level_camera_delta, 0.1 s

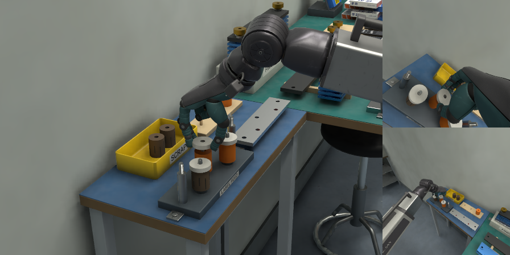R 3 491 908, 0 100 0, -88 0 48, 30, tips 15 24 122, 24 69 123, 6 69 123, -8 29 64, -17 31 56. Base. Camera 575, -2 45 89, 100 4 0

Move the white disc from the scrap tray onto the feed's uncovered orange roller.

R500508500500500500486t500501500i500499500m500499500r500500500l501500501 B500500500
